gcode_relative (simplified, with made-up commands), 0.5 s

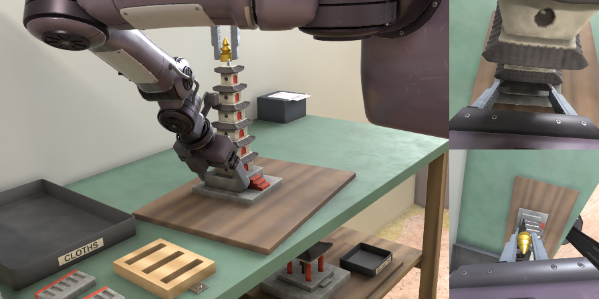R 574 -40 1107, 0 0 -100, -84 -55 0, 26. L 517 33 868, 15 -55 -82, -96 -28 1, 91. Base. Camera -252 654 1249, 74 -60 -31, -64 -76 -5

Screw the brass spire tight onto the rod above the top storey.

T1 G91 G1 X-41.8 Y29.0 Z24.2 A0.0 B0.2 C15.8 S20.9
T2 G91 G1 X0.0 Y0.0 Z0.0 A0.0 B0.0 C0.0 S84.6
